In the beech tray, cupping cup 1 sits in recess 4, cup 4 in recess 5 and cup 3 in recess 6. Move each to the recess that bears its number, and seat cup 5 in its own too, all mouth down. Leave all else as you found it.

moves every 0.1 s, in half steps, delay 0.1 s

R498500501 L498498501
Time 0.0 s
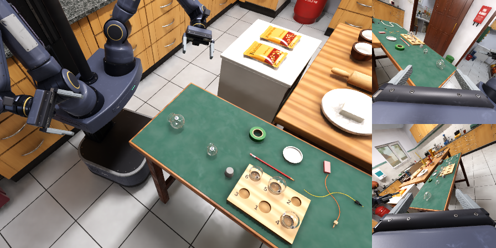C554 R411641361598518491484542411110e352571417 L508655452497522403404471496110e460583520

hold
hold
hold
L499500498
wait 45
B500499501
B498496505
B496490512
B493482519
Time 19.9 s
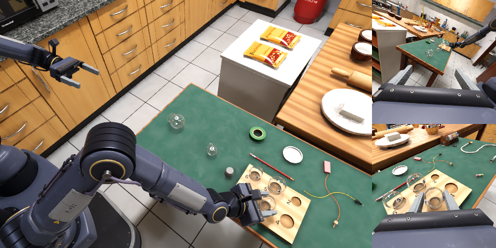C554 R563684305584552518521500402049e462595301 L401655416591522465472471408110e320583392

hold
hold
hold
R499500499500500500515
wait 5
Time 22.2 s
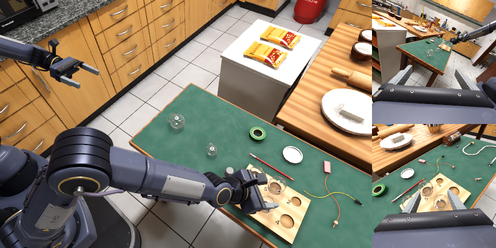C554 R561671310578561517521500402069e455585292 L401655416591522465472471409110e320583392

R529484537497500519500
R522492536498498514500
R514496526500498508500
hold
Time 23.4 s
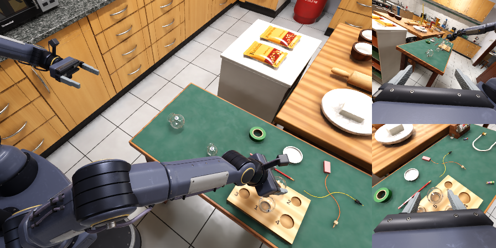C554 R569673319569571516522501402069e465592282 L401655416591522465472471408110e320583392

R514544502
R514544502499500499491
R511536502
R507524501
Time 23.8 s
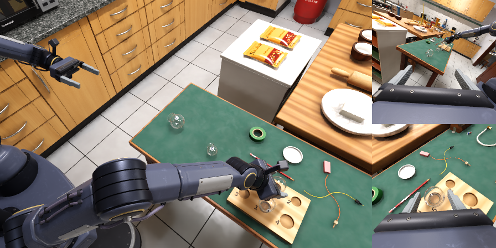C554 R572683320569571515522499402069e470598285 L401655416591522465472471408110e320583392

R504510501
hold
hold
R499498499500500500487
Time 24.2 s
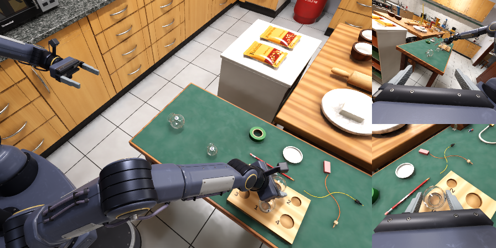C554 R573685320569571515522500402060e472601287 L401655416591522465472471408110e320583392

hold
hold
hold
R499482499
R498464496500500500504
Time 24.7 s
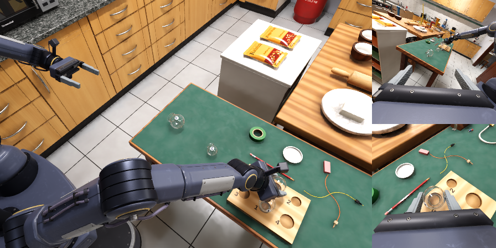C554 R573685320569571515522500402054e472601287 L401655416591522465472471408110e320583392

R501444487500504500500
R501438474500508500500
R504446453500510500500
R508466432500512500500
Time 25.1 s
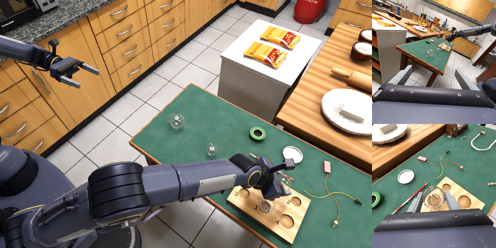C554 R574674317570571512518499402054e469597283 L401655416591522465472471409110e320583392

R511490421500514500500
R510508423500514500500
R509526430500512500500
R507536442500510500500
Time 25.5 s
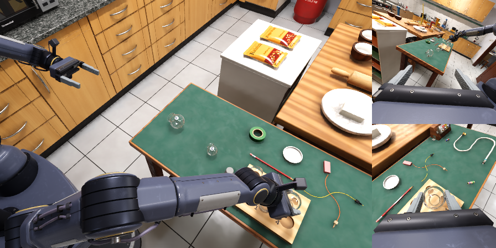C554 R576674301570571505508499400054e468595277 L401654416591522465472471408110e320583392

R503536460500506500500
R502528477500504500500
R500512492
hold
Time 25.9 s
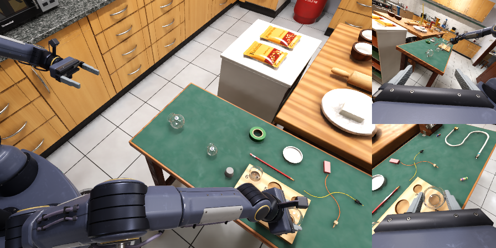C554 R577681294570571503504500400054e470598276 L401654416591522465472471408110e320583392

hold
R497504497
R497512497501500499500
R499516499
R499516499
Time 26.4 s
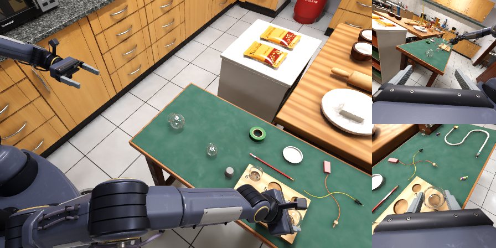C554 R577682293571571503504500400054e471599276 L401654416591522465472471408110e320583392

R499510499
R499506499
hold
R499500499
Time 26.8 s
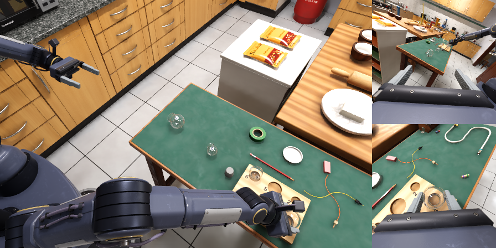C554 R577685293571571503504500400054e472600277 L401654416591522465472471408110e320583392

hold
hold
hold
R497500500500500500515
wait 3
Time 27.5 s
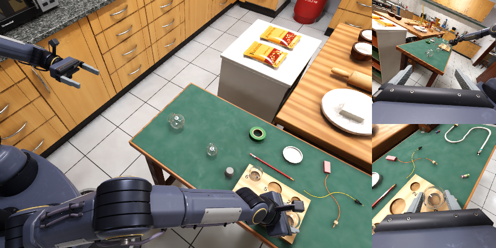C554 R577685293571570503504500400054e472600278 L401654416591522465472471408110e320583392

hold
hold
hold
hold
R493478499
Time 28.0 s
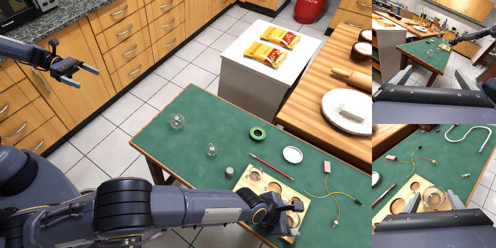C554 R577686293571571503504500400069e472600278 L401655416591522465472471408110e320583392

R484458499500500500490
R472438510500496497500
R459434525501492496500
R449444554501484493500
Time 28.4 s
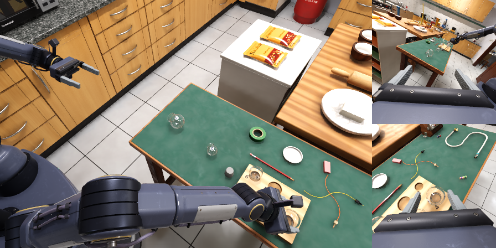C554 R573677295572570504506500400069e468595276 L401654416591522465472471408110e320583392

R442462580502476489500
R440482597504470487500
R442492601505470486500
R446500594504474487500
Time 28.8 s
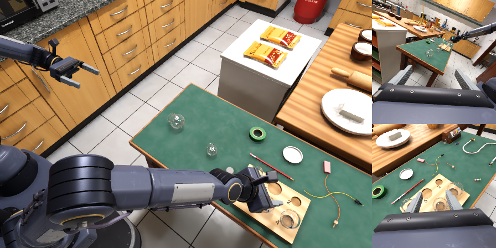C554 R561670312575564519523501403059e458586280 L401655416591522465472471408110e320583392

R452500583502478489500e468494578
R465498563502484491500e477498552
R475500542501490496500
R487500521
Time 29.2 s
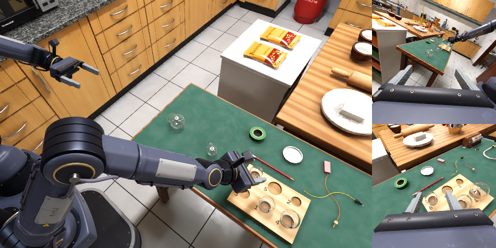C554 R553670328576558530537500407059e452584296 L401654416591522465472471409110e320583392

hold
hold
R506518503
R513538506
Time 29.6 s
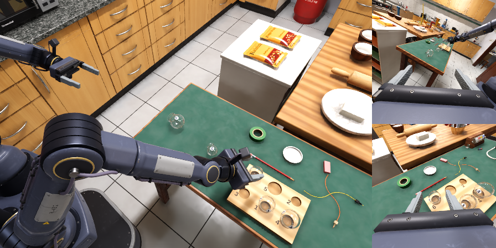C554 R552670329576558531538500407059e451584298 L401654416591522465472471408110e320583392

R517550508
R519546506
R517544508500498497500
R516542506500498497491
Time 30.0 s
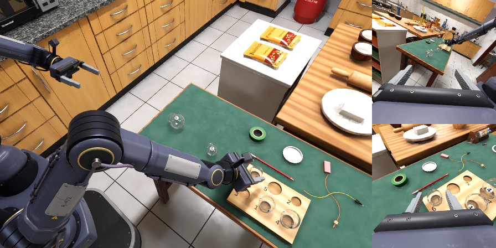C554 R556681331576558531538500408059e456590305 L401655416591522465472471408110e320583392

R512530505500500500500
R507516501
R503506500
R500502500
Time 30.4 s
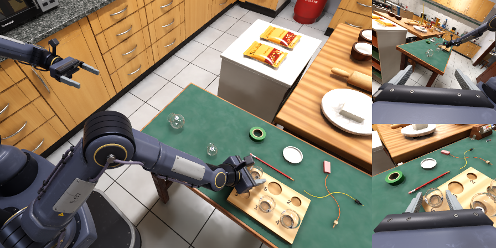C554 R558687332576557531538500408054e459596309 L401655416591522465472471408110e320583392

hold
R499498499500500500487
hold
hold
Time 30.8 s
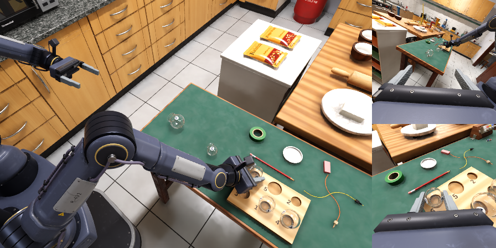C554 R558687332576557531538500408044e460597309 L401655416591522465472471408110e320583392

hold
hold
R499498499500500500504
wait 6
R499482499
R497464497
R489452488501498499500
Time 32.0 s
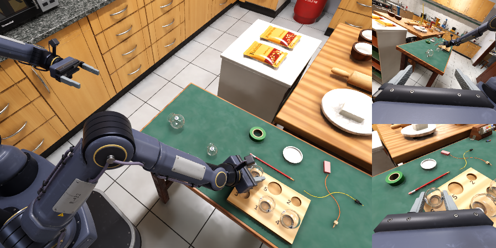C554 R559685332576557531538500408044e459596309 L401655416591522465472471409110e320583392

R480454474500494500500
R471468458500492500500
R466486448500492500500
R463508445500492500500
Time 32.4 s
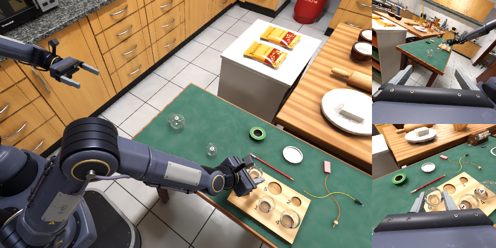C554 R554677326575557534542500409044e456588299 L401654416591522465472471409110e320583392

R466520451500492500500
R474524463
R483522477
R491514489500498500500
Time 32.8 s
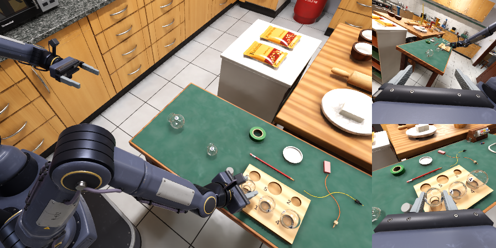C554 R548681317573557538546500411044e456586294 L401654416591522465472471408110e320583392

hold
hold
hold
R499504499
R499512499
